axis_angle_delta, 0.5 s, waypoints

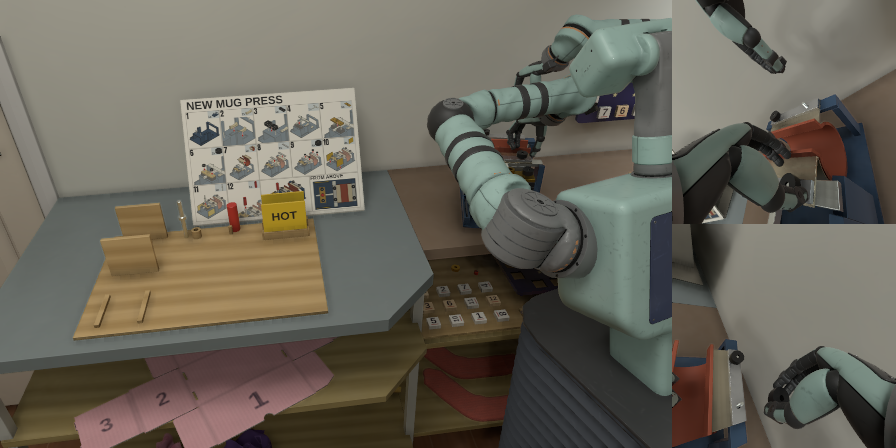R 612 -165 211, 1 1 -100, 98 17 1, 16, tips 13 25 104, 18 52 105, 3 54 105. L 513 -98 138, 7 2 -100, -98 -18 -7, 37, tips 12 -15 104, 18 -64 105, 3 -65 105. Base. Camera -401 745 688, 78 -30 -54, -38 -93 -3

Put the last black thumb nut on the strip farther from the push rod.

right position: 0.1 0.1 -0.1; rotation: -0.79 0.61 0.09 0.1; gripper: 0.1; thumb: 0.1 1.3 -0.4; index: 0.0 -0.6 -0.2; middle: 0.1 -0.6 -0.2
left position: -0.8 0.9 -0.1; rotation: -0.23 0.97 -0.04 4.0; gripper: 3.8; thumb: 0.0 0.0 0.0; middle: 0.0 0.0 0.0
base: 0.0 0.0 0.0
